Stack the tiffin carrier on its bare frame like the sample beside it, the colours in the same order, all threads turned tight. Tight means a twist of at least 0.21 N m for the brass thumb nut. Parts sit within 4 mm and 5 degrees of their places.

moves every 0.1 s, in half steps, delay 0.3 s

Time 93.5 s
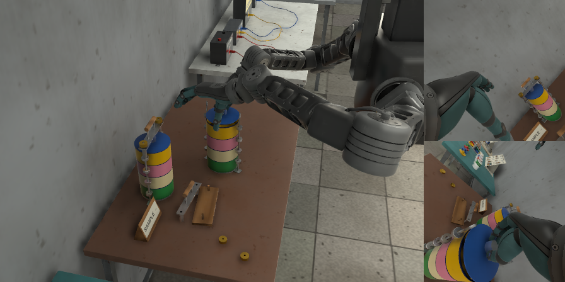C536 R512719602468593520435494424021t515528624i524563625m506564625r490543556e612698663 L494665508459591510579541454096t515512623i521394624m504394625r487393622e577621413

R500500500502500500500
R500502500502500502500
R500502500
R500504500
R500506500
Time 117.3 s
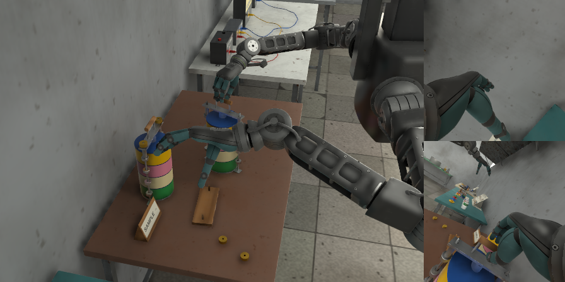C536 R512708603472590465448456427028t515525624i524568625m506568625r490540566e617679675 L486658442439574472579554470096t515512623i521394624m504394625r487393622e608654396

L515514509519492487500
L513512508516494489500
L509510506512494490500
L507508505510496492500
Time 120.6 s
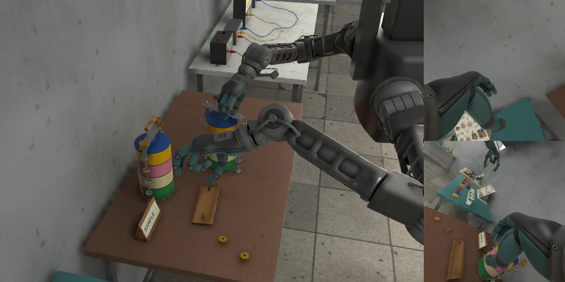C536 R517707565474595485442472424040t515519624i524575625m506575625r490540566e595691660 L494666445459591489591540496059t515490624i524417625m506415625r490460566e608650396

R512572395506504491500 Lt500496500i500505500m500505500
R512572397506504491500 Lt500496500i500505500m500505500
R514572397504502490500 Lt500496500i500505500m500505500
R514572397504502490500 Lt500496500i500505500m500505500
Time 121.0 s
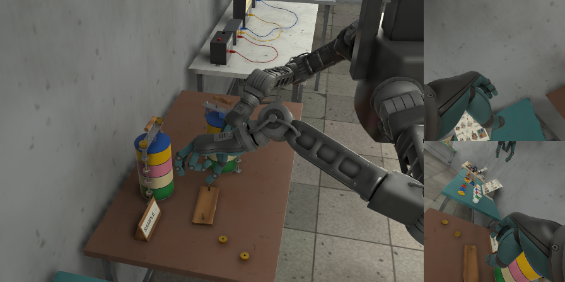C536 R519722543480598490437480425040t515519624i524575625m506575625r490540566e587704642 L494666445459591489591540496048t515485624i524423626m506421625r490460566e608650396

R514574397506504491500 Lt500496500i500505500m500505500
R512572395506504491500 Lt500496500i500505500m500505500
R512572395506504491500 Lt500496500i500506500m500505500
R512572397504504490500 Lt500496500i500506500m501505500
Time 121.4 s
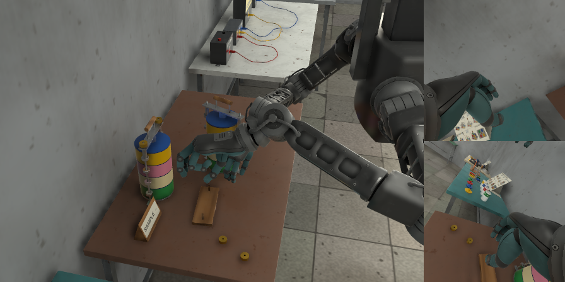C536 R522736524487599493435486425040t515519624i524575625m506575625r490540566e584710627 L494666446459591489591540496038t515480624i524429626m506426625r490460566e608650396

R514572397504504490500 Lt500496500i500506500m501505500
R513570401504504490500e484490408 Lt500496500i500506500m500505500
R512568407503502492500e467470421 Lt500496500i500506500m500505500
R505566434503502494500e464464441 Lt500496500i500506500m500505500
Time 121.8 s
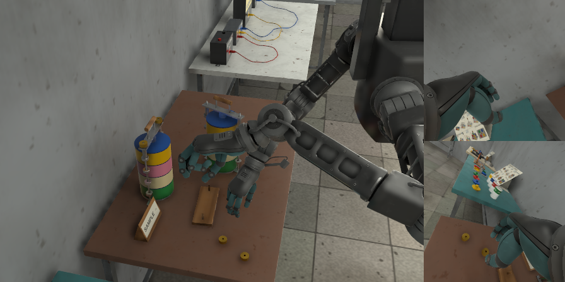C536 R525754499495600498432495427040t515519624i524575625m506575625r490540566e582715600 L494666445459591489591540496025t515475624i524437626m507433625r490460566e608650396

R503562462e472470461 Lt500495500i500506500m500505500
R503550484e483482481 L500500502t500495500i500506500m500505500
R501532496e491490492 Lt500495500i500506500m500505500
Lt500495500m500505500
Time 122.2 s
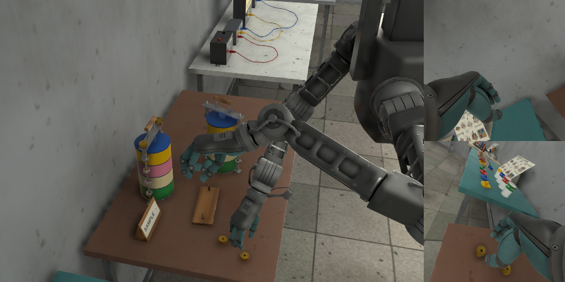C536 R527766485499600501430500428040t515519624i524575625m506575625r490540566e577710588 L494666445459591489591540496015t515471624i524443626m507439625r490460566e608650396

R498504502 Lt499495500m500505500
Lt499495500m500505500
Lt500495500
R500500500500500498500 Lt500495500
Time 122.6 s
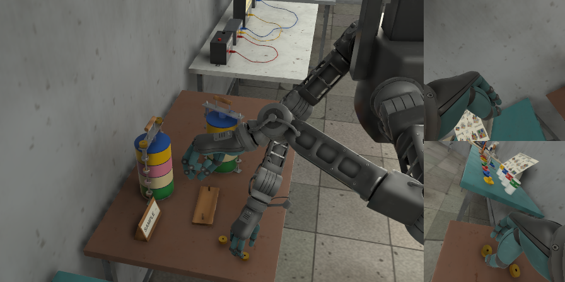C536 R527772483499600500430500428040t515519624i524575625m506575625r490540566e575707585 L494665446459591490591540496003t516465624i524449626m506445626r490460566e608650396

R502502500 Lt500496499i499502499m500502499
R502502500502502498500e490492500 Lt501486495i498507497m499507496r500500498
R502506502e486488500 Lt503477490i497511495m499512494r500500497
R498510502e490490500
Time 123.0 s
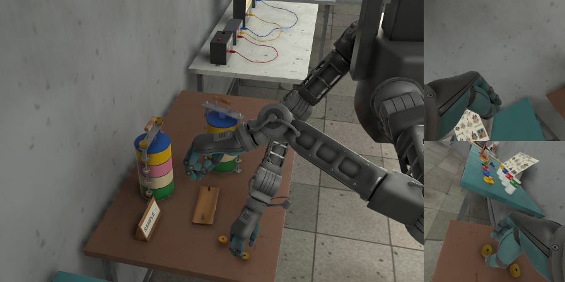C536 R527772483500600500430500428040t515519624i524575625m506575625r490540566e575707585 L494665446459591490591540496000t515460625i524450626m507449626r490460566e608650396

R500512500e496496497 Lt502488495i498505498m498506497r500500497
R502512498 Lt500499499i499500500m498500500r500500497
R500512500 Lt500500499i500499500m498499500
R500512500 Lt500499499r500499497
